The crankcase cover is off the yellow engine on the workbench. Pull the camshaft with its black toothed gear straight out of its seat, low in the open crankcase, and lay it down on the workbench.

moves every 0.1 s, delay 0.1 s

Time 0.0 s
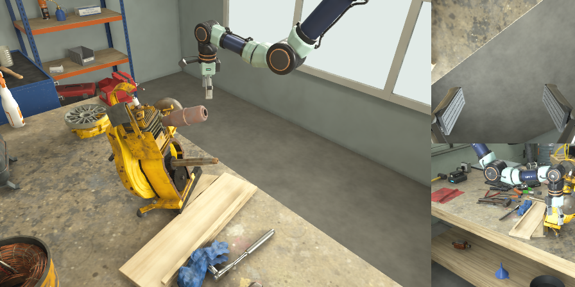C534 R495631537497600502488498599096e557579489

hold
R500502500
R500507500e500507500
R500514500e500515500
R500519500e500520500
R500524500e500521500
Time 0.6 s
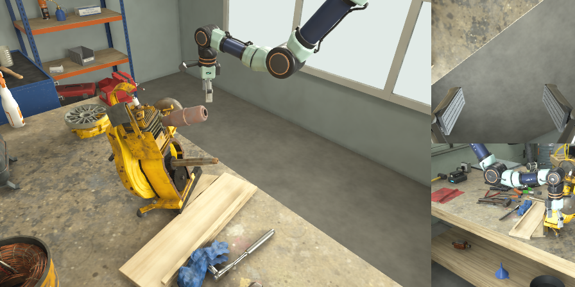C534 R495636537497600502488498599096e557582489

R500526500e500521500
R500525500e500521500
R500521500e500521500
R500520500e500521500
R500520500e500521500
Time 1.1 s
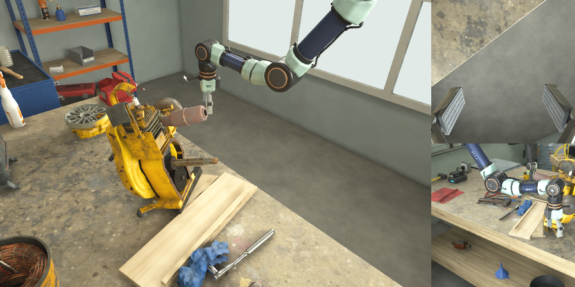C534 R495649537497600502488498599096e557593489

R500520500e500521500
R500520500e500521500
R500520500e500521500
R500520500e500520500
R500520500e500520500
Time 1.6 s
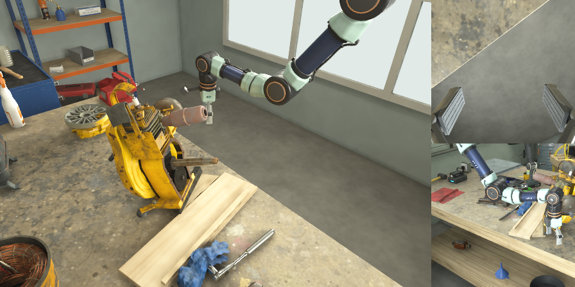C534 R495660537497600502488498599096e557604489

R500517500e500520500
R500511500e500519500
R500505500
hold
hold
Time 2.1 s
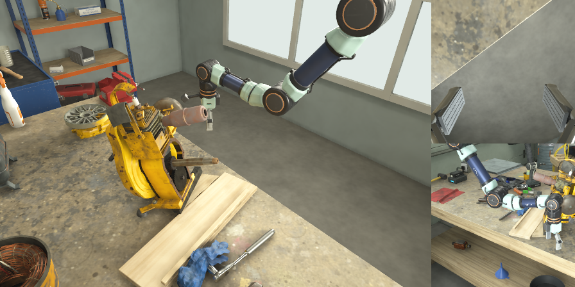C534 R495666537497600502488498599096e557614489

hold
hold
R503501498502498502496
R507502496504497503487
R513503492507495505500
R515502490509492507488
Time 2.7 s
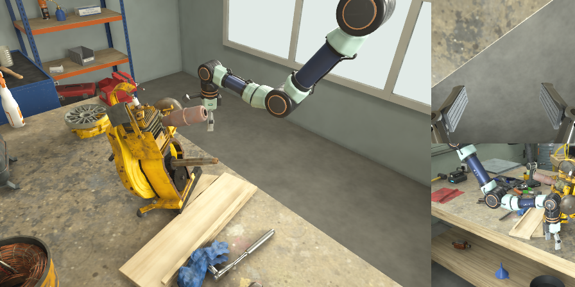C534 R496666536495600505486494599084e559616487

R519503486510491509500
R519502484512490509484
R518502480512489509500
R514501478512489509484
R511501475512488508500
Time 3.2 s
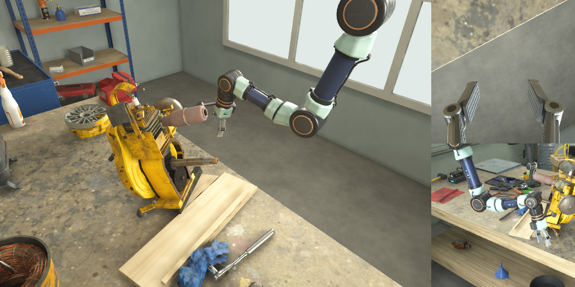C534 R505667528477595522471472592062e579626471

R507501471512488507485
R502502467512487506500
R499504465512487506485
R497504464512487506500
R495504464512487505491
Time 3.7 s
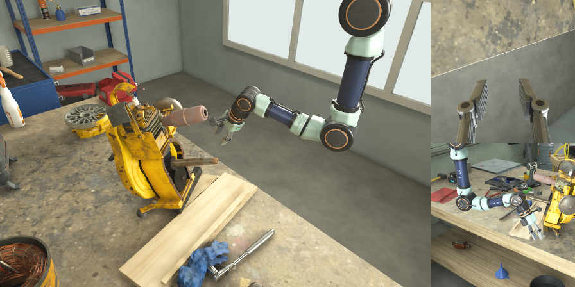C534 R508668512460584535457448574037e599628457

R495504465512487505500
R496504465511487506500
R496503465511486506500
R495501466511486506500
R494500466511487506500
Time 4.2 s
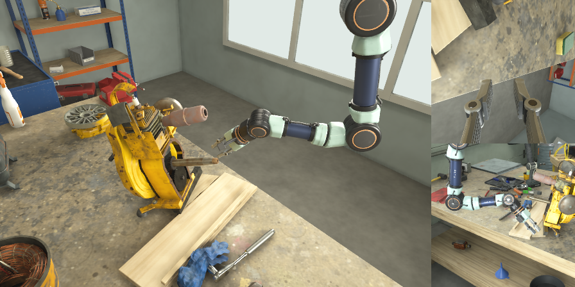C534 R505670492443571541447430548028e614626456

R494500465510487507500
R492499465510486507500
R490498464510487507500
R488496460511487508500
R487495458510488509500
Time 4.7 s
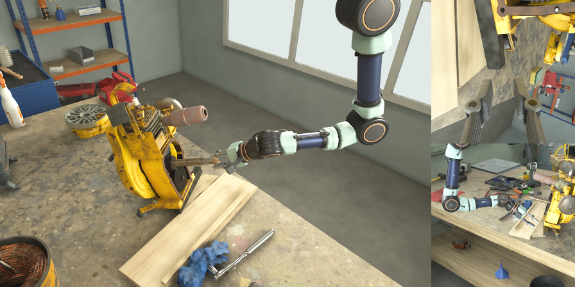C534 R501669473425554538448416519028e619625463

R485493459509489509500
R484491461509491509500
R484490464508492509500
R486490469506493508500
R489491476505495506500
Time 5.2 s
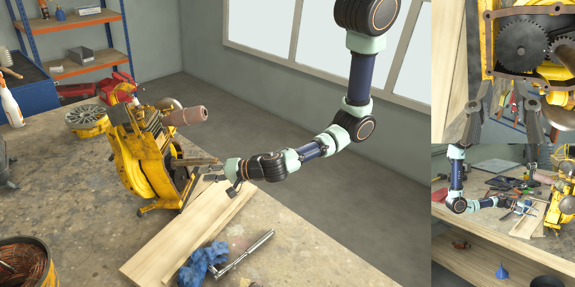C534 R493665452412534531462408494028e611626467

R492494484503497504500
R495497492
hold
R500500500500500500500
hold
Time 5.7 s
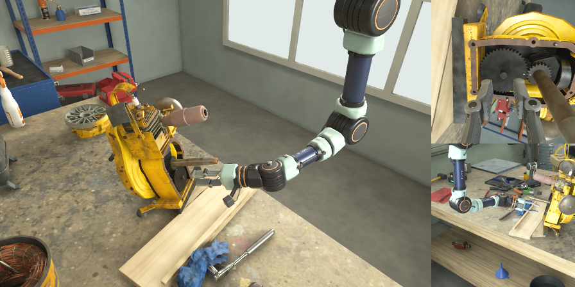C534 R489662444408527528468406487028e606627465

R499500501
R494502504501500500500
R488504506
R482504508501501500500
R480504509
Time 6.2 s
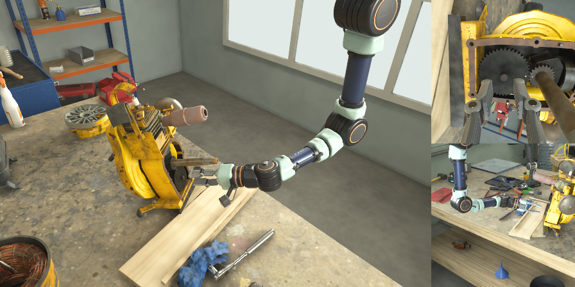C534 R486663445408527529468406486028e605627464

R482504507
R486504504500500500494
R491503503
R495502502
R498501501
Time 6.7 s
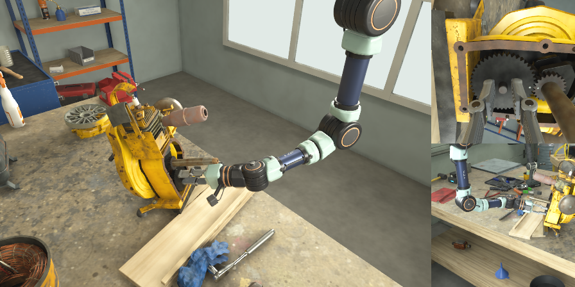C534 R477665449408526530469406486022e599628460

hold
hold
R499500500500500500490
R499500500500500500490
R499500500500500500490
R499500500500500500493
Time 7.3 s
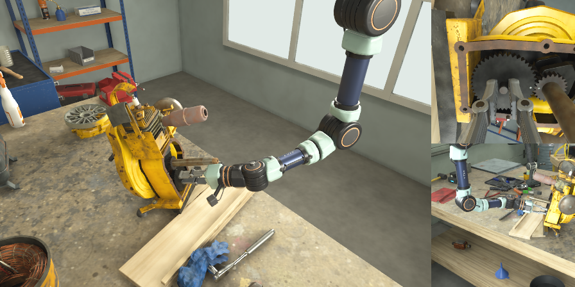C534 R477665449408526529469406486012e598628460

R499501501500500500494
R499501501500500500494
R499501501500500500494
hold
hold
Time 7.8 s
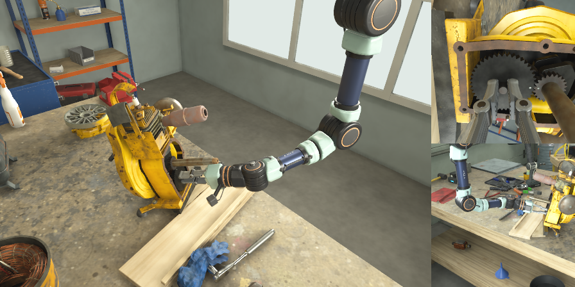C534 R477665449408526529469406486012e598628460

hold
R502499500
R505498499
R506498498
R507497498
R508497498
R508497498500500500500
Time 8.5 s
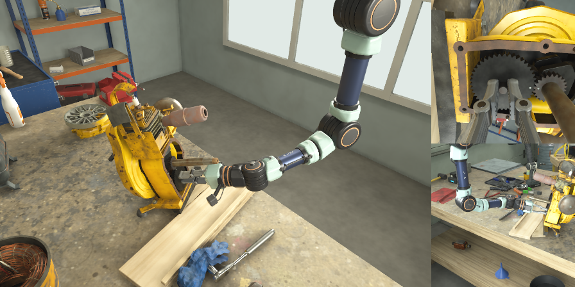C534 R477665449408526529468406486012e599628461

R509497497
hold
hold
R510497497
hold
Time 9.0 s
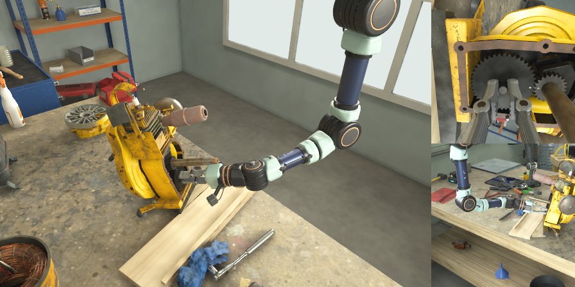C534 R477665449408527529468406486012e599628461

R510497497
hold
hold
R510497497
hold
hold
R510497497
hold
R510497496
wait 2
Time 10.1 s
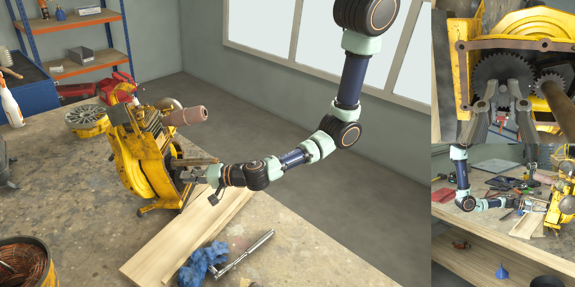C534 R478664449408527530468406486012e600628461

R510497496
hold
R511497496
hold
hold
hold
R511496496
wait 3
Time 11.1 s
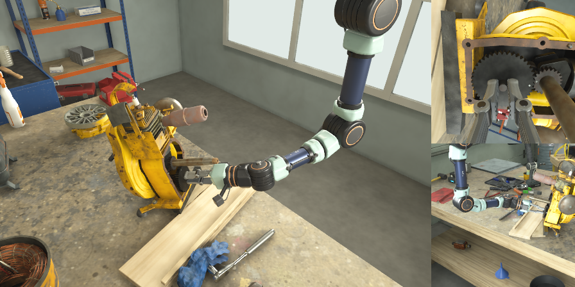C534 R482664448408527529468406486012e601628462

R499498500
hold
R501498500
R506497498
R513495496
R519494494
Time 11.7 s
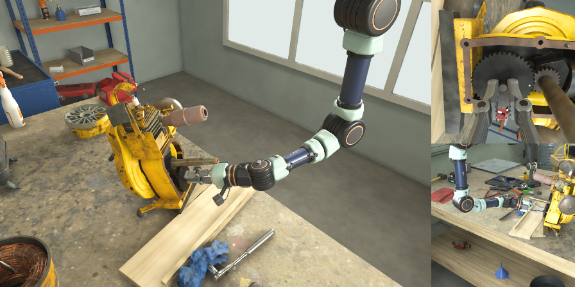C534 R482663447408527529468406486012e602628462

R524491493
R530490491
R534491488500499500500
R536497484500494499500
R535504480501489497500
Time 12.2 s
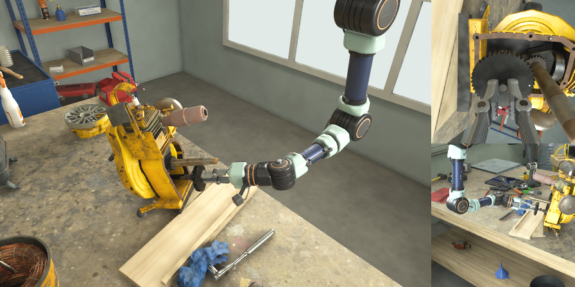C534 R497659442408528529467407486012e610626470

R532508479501487496500
R527509478501485496500
R526508477501484496500
R525506476500484496500
R524504475500484496500
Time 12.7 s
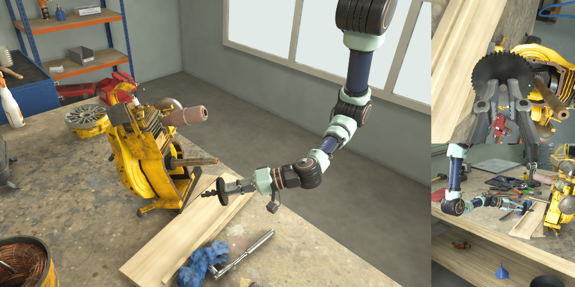C534 R514663431406535506465409476012e615622484

R525504475500483497500
R526504475500483497500
R525504476500483497500
R525504476500484497500
R527505476500483496500
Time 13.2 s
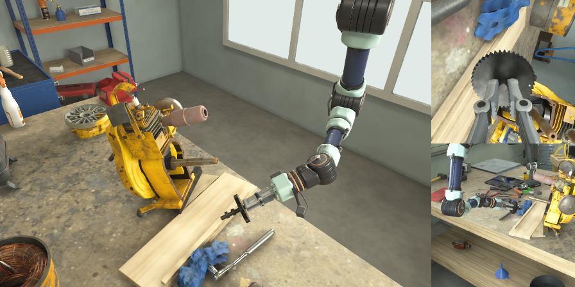C534 R527666417411541479467412466012e614619494

R527505477500483497500
R527505477499484497500
R528505477499484497500
R529505477500483497500
R530506478500483497500
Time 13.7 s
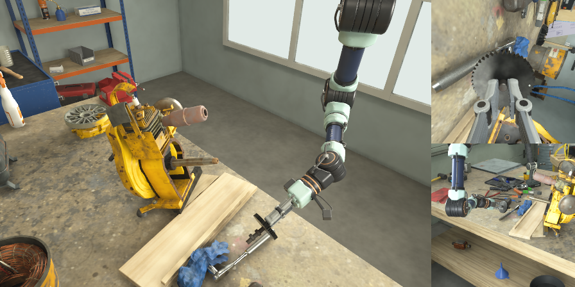C534 R542669405425547453473414457012e609616500

R530507478499484497500
R526510481499486498500
R522513485499488498500
R514515491499493499500
R506516496499497499500
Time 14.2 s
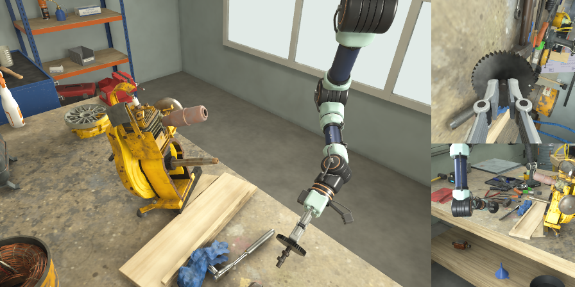C534 R556674394442550435482415451012e603617502

R501513498
R501509500
R500504500
hold
hold
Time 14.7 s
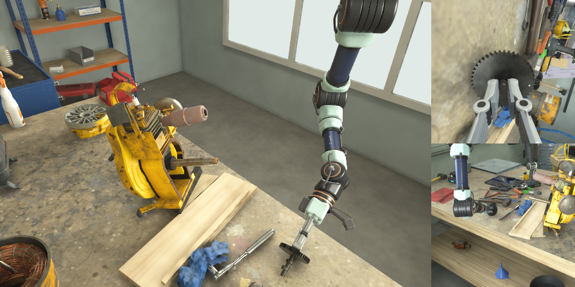C534 R558679393444549433483414451012e602618500

R500504500501500500522
hold
hold
hold
hold
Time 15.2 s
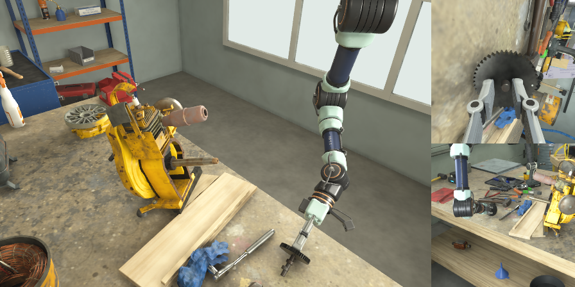C534 R558680393444550434483415451030e602618499

hold
R502497503
R506493508
R510487513502500498500
R514479517504500496500
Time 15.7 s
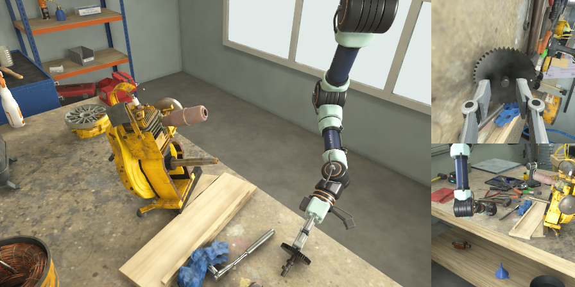C534 R559679394444550434483415451034e600617501

R513473516507500495500
R510470513509500493500
R507469509510500492500
R504472505510500492500
R503476502509500493500
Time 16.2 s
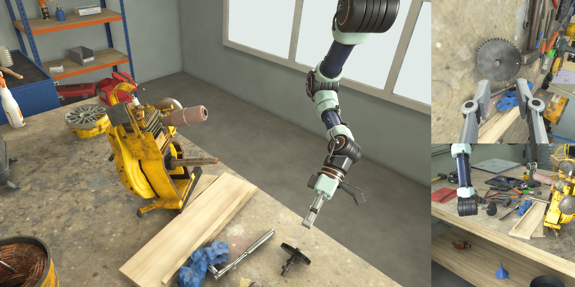C534 R565664402451564441473424440034e597611511

R501482500507500495500
R500489500504500497500
R500495500502500498500
hold
hold
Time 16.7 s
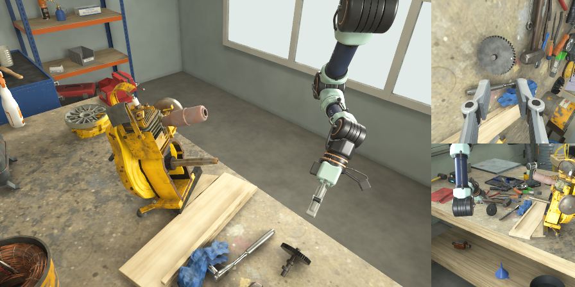C534 R566656403457574448467434432034e602613508

hold
hold
hold
hold
hold
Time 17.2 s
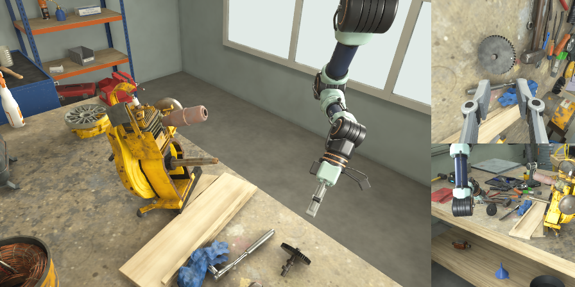C534 R566656403457574449467434432034e602613508

hold
hold
hold
hold
hold
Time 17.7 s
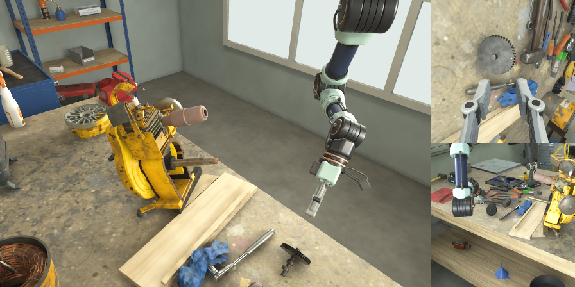C534 R566656403457574449467434432034e602613508

done
